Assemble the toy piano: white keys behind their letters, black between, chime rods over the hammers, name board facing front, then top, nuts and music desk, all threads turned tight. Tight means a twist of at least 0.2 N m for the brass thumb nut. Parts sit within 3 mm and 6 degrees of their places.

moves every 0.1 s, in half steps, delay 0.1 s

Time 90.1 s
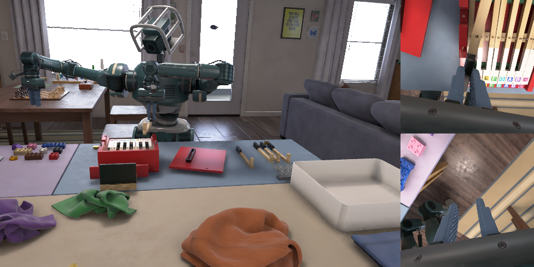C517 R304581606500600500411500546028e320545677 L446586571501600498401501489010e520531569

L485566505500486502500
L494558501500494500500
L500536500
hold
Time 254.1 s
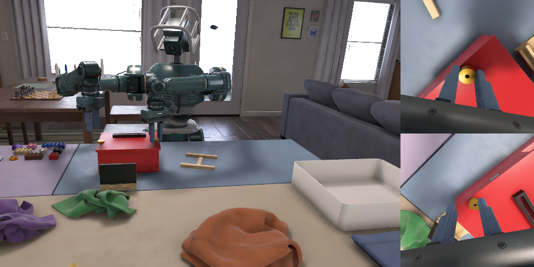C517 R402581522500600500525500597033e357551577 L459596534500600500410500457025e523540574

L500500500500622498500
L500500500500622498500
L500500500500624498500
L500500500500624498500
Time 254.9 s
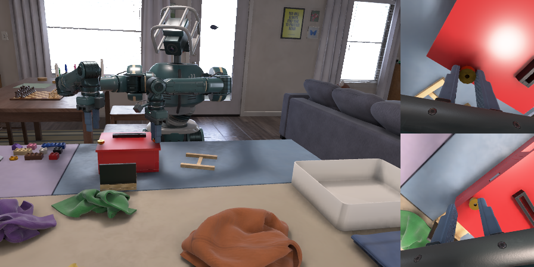C517 R402581522500600500525500597033e357551577 L459596534500600500475500597025e524542573

L500500500500622498500
L500500500500622498500
L500500500500622498500
L500500500500622498500
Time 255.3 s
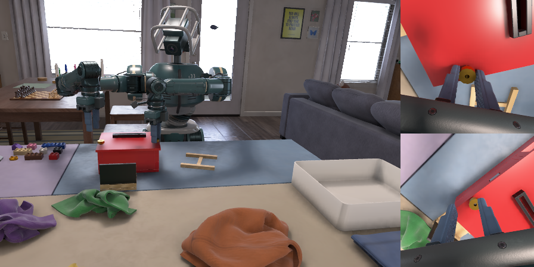C517 R402581522500600500525500597033e357551577 L459596534500600499558500581025e524543573

L500500500500624500500
L500500500502624500500
L500500500502624498500
L500500500500622498500
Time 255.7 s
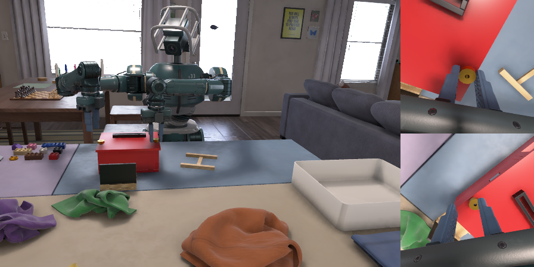C517 R402581522500600500525500597033e357551577 L459596534500600500598500518025e524544573

L500500500500624498500
L500500500500622498500
L500502500500614498500
L500502500500574498500
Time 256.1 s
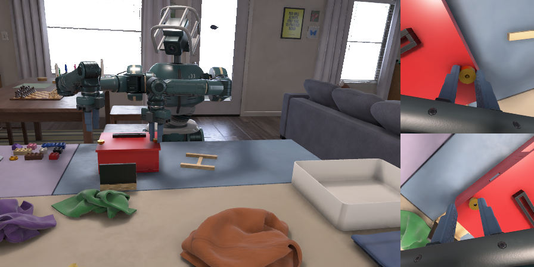C517 R402581522500600500525500597033e357551577 L459596534500600500577500437025e524545573

L500500500500530498500
hold
hold
L500500500500450500510
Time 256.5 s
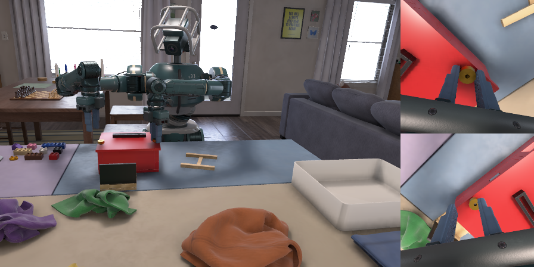C517 R402581522500600500525500597033e357551577 L459596534500600500570500429025e523545573

L500500500500402500508
L500500500500378500500
L500500500500378502500
L500502500498378502500
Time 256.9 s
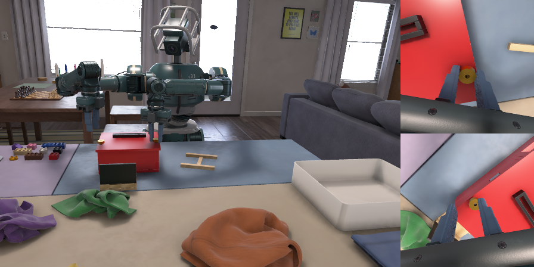C517 R402581522500600500525500597033e357551577 L459596534500600500600500495025e523544573

L500502500498378502500
L500500500500376502500
L500498500500376502500
L500500500500378500500
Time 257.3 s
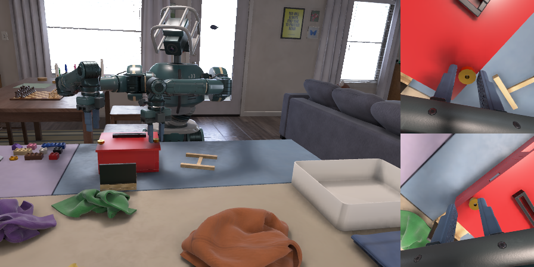C517 R402581522500600500525500597033e357551577 L459596534500600499558501581033e524544573

L500500500500378500500
L500500500500378502500
L500500500500378502500
L502500500500378500500
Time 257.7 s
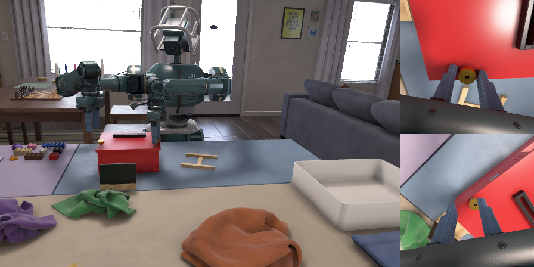C517 R402581522500600500525500597033e357551577 L459596534500600500486500599033e524543573

L500500500500376500500
L500500500498376502500
L500500500498378502500
L500500500500378500500
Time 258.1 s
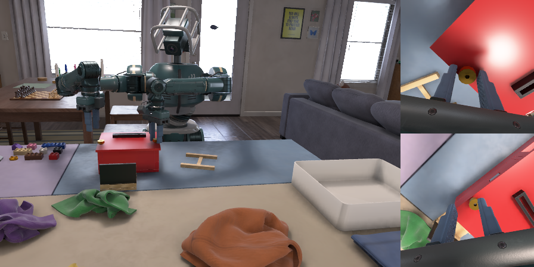C517 R402581522500600500525500597033e357551577 L459596534500600499414500552033e524542573

L500500500500376500500
L500500500500378502500
L500500500500378502500
L500500500500376500500
